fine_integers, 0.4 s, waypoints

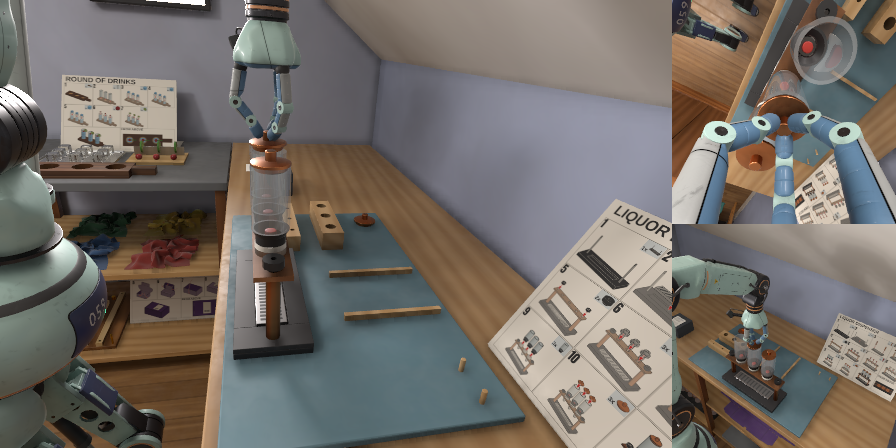R 361 -6 322, 0 0 -100, 100 -1 0, 10, tips 0 -13 146, 11 7 146, -11 7 146. Base. Camera 328 -634 449, 21 89 -41, 98 -20 7
36083,-621,32157,22293,22128,-22,1003,0,-1292,14593,1089,651,14582,-1148,698,14594,0,0,0

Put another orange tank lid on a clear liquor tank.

36136,-635,31240,22296,22121,-23,0,0,-386,14129,-204,-150,13786,48,-66,13916,-7,2,0
